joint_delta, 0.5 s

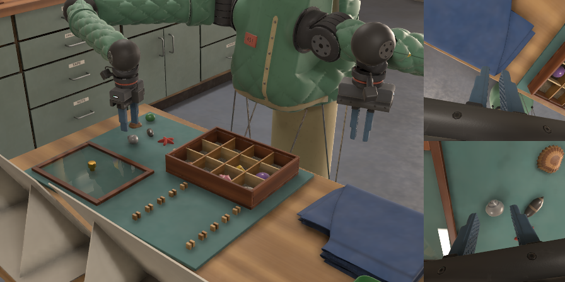R joints 95 27 -91 102 -86 90 -36, 737 23 74, 0 0 -100, -93 -36 0, 45. L joints -13 93 33 105 98 -108 -140, 582 680 231, 0 0 -100, 38 -92 0, 16. Torso joints 469. Base. Camera 1596 1264 822, -61 -63 -48, -72 69 0

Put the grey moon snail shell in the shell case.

R481492477504472473511500 L501500500500500499500500 T499 B500500500
